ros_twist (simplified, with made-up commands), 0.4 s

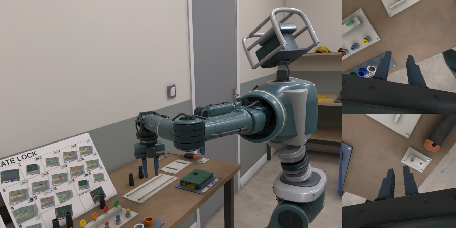R 457 -106 69, 1 1 -100, 66 -75 0, 17. L 399 387 147, 1 -1 -100, -64 -77 0, 30. Base. Camera -288 1181 595, 58 -79 -21, -81 -58 -5

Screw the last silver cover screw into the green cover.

right_twist: {linear: {x: 0.046, y: -0.052, z: -0.068}, angular: {x: -0.01, y: -0.02, z: 0.61}}
right_gripper: {position: 0.017}
left_twist: {linear: {x: 0.000, y: 0.000, z: 0.000}, angular: {x: 0.00, y: 0.00, z: 0.00}}
left_gripper: {position: 0.030}
cmd_vel: {linear: {x: 0.000, y: 0.000}, angular: {z: 0.000}}
